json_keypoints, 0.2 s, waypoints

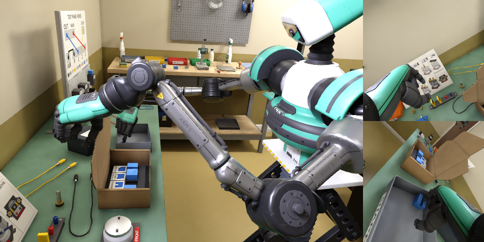R 567 -379 49, 19 3 -98, 29 95 9, 35, tips 15 12 124, 15 81 125, 6 44 74, -10 40 66, -22 39 59. L 649 157 307, 24 -21 -95, -96 6 -26, 17, tips 15 -25 124, 15 -69 125, 6 -44 74, -10 -40 66, -21 -39 60. Base. Camera 519 680 570, -16 -91 -38, -99 15 6
{"right": {"points": [544.1, -382.3, 166.4, 558.5, -404.9, 46.2, 574.6, -352.2, 51.0], "thumb": [15.2, 12.1, 124.1], "index": [15.1, 81.4, 125.4], "middle": [6.4, 43.5, 74.3], "ring": [-9.6, 40.4, 65.5], "little": [-21.6, 39.4, 59.4]}, "left": {"points": [620.4, 182.7, 420.8, 631.6, 158.4, 302.4, 667.2, 156.0, 312.0], "thumb": [15.0, -24.5, 124.3], "index": [15.1, -69.1, 125.0], "middle": [6.1, -43.8, 74.5], "ring": [-9.9, -39.9, 66.4], "little": [-21.5, -39.0, 60.0]}, "base": [0.0, 0.0, 0.000]}

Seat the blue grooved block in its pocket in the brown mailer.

{"right": {"points": [543.4, -382.0, 159.9, 558.3, -406.0, 40.0, 574.8, -353.4, 44.3], "thumb": [15.3, 12.2, 124.2], "index": [15.1, 82.0, 125.4], "middle": [6.4, 43.5, 74.4], "ring": [-9.7, 40.4, 65.7], "little": [-21.5, 39.5, 59.3]}, "left": {"points": [620.4, 182.6, 420.8, 631.8, 158.3, 302.4, 667.0, 156.0, 311.9], "thumb": [15.3, -24.9, 124.0], "index": [14.9, -69.3, 125.0], "middle": [6.0, -43.8, 74.7], "ring": [-9.9, -40.0, 66.3], "little": [-21.5, -39.0, 59.5]}}
